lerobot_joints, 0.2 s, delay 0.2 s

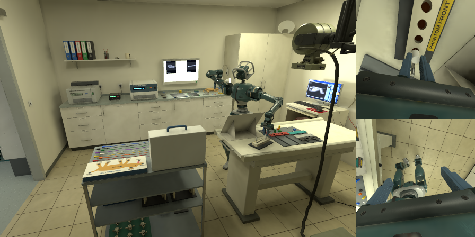R joints 143 41 -102 112 -45 98 -111, 319 -149 429, 0 0 -100, 0 -100 0, 110. L joints 79 75 -93 68 92 -77 -10, 435 578 88, -1 0 -100, -6 -100 0, 18. Torso joints 463. Base. Camera 2153 1372 876, -58 -74 -34, -79 62 -1
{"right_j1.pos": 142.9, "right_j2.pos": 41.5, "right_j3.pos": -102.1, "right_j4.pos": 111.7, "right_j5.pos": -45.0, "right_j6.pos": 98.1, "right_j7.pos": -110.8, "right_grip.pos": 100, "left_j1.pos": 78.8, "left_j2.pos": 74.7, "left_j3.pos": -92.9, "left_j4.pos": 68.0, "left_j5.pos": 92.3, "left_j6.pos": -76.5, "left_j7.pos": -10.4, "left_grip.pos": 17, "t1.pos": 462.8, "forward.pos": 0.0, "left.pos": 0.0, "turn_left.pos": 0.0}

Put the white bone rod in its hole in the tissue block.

{"right_j1.pos": 142.9, "right_j2.pos": 41.5, "right_j3.pos": -102.1, "right_j4.pos": 111.7, "right_j5.pos": -45.0, "right_j6.pos": 98.1, "right_j7.pos": -110.8, "right_grip.pos": 100, "left_j1.pos": 77.6, "left_j2.pos": 74.1, "left_j3.pos": -93.1, "left_j4.pos": 67.2, "left_j5.pos": 92.6, "left_j6.pos": -75.2, "left_j7.pos": -10.7, "left_grip.pos": 10, "t1.pos": 462.8, "forward.pos": 0.0, "left.pos": -0.1, "turn_left.pos": 0.0}
